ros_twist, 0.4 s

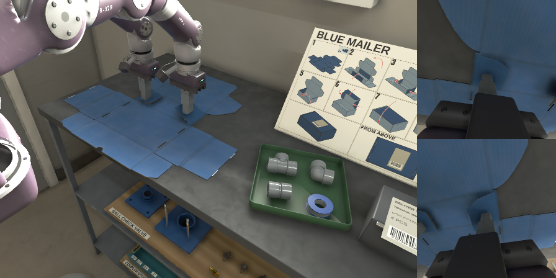R 598 -83 38, -1 -1 -100, 1 -100 1, 0. L 596 94 20, 0 0 -100, 2 -100 0, 0. Base. Camera 27 -558 505, 65 45 -62, 59 -80 4

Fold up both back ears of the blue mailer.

right_twist: {linear: {x: 0.001, y: 0.009, z: -0.036}, angular: {x: 0.00, y: 0.00, z: 0.00}}
right_gripper: {position: 0.000}
left_twist: {linear: {x: -0.015, y: 0.042, z: 0.196}, angular: {x: 0.00, y: 0.00, z: 0.00}}
left_gripper: {position: 0.000}
cmd_vel: {linear: {x: 0.000, y: 0.000}, angular: {z: 0.000}}
